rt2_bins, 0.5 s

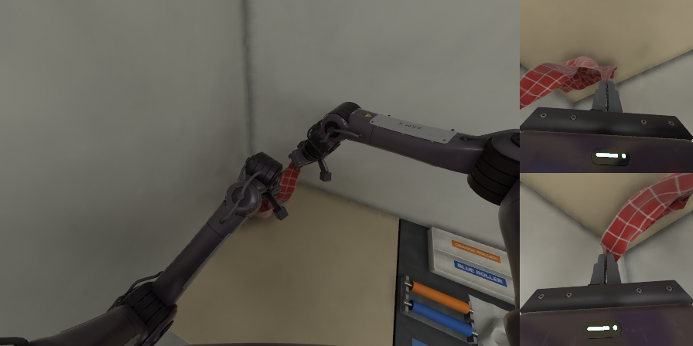R 655 -135 1036, 39 17 -91, -40 92 0, 2. L 491 15 1033, 19 12 -97, -48 88 2, 2. Base. Head 0 49. Camera 135 -1 1591, 66 0 -75, 0 -100 0

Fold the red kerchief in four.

0 105 94 155 136 114 91 248 148 115 154 134 103 93 248 128 128 128 128 128
